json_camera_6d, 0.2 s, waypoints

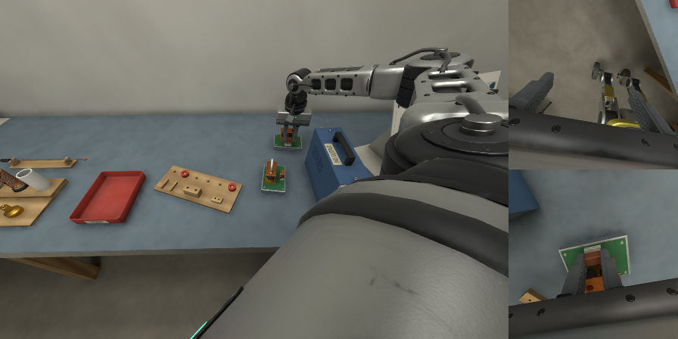R 132 -119 678, 0 66 75, -100 -7 6, 21. L -406 168 84, 0 66 75, 73 -52 45, 110. Base. Head -43 49. Camera 488, 0 -66 -75
{"right": {"position": [0.132, -0.119, 0.678], "rotation": [-0.098, 0.751, -0.653, -0.995, -0.074, 0.065], "gripper": 0.021}, "left": {"position": [-0.406, 0.168, 0.084], "rotation": [-0.688, -0.548, 0.476, 0.726, -0.519, 0.452], "gripper": 0.110}, "base": [0.000, 0.000, 0.000], "head": [-0.757, 0.854]}

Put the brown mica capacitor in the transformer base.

{"right": {"position": [0.132, -0.116, 0.682], "rotation": [-0.111, 0.752, -0.650, -0.994, -0.085, 0.071], "gripper": 0.011}, "left": {"position": [-0.406, 0.169, 0.085], "rotation": [-0.688, -0.548, 0.476, 0.726, -0.519, 0.452], "gripper": 0.110}, "base": [0.000, 0.000, 0.000], "head": [-0.756, 0.854]}
